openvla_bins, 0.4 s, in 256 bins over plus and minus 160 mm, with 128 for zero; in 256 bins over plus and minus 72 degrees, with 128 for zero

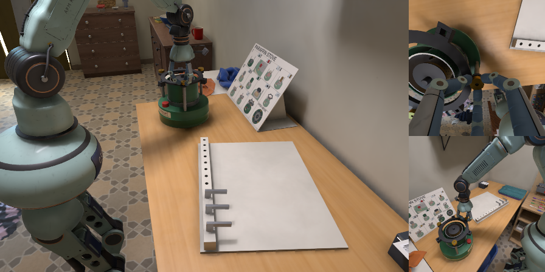R -84 -221 1162, 1 85 53, -39 49 -78, 19, tips 0 -18 145, 17 7 145, -14 10 145. Base. Camera 644, -1 -85 -53

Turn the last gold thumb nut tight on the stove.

128 128 128 128 128 128 0 128 112 139 151 134 146 113 143 144 128 128 128
